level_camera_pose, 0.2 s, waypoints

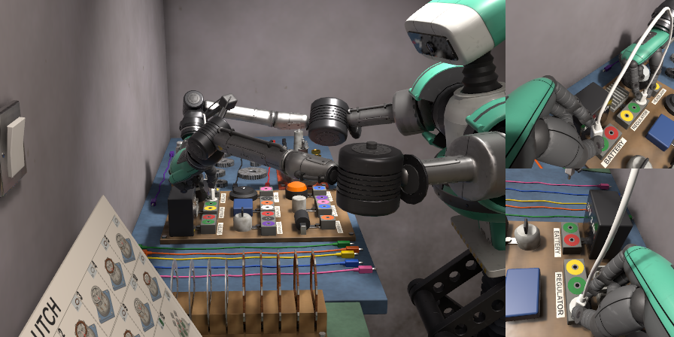R -111 544 1602, 38 91 -16, -45 4 -89, 4, tips 19 32 125, 16 55 126, 6 45 63, -10 43 56, -22 42 51. L -103 462 1418, 32 76 56, 87 0 -49, 1, tips 16 -36 124, 16 -59 126, 7 -44 66, -10 -42 58, -21 -40 53. Base. Camera 591, 0 29 96, 100 2 0
R472636651538591484455504411004t500500500i500500500m500500500r500500500l500500500 L474616604532576556587500451001t500500500i500500500m500500500r500500500l500500500 B500500500

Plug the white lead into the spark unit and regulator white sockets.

R471634651538591485455504411005t500498499i500501499 L475615605532576556587500451000t499495498i501506498r500499499
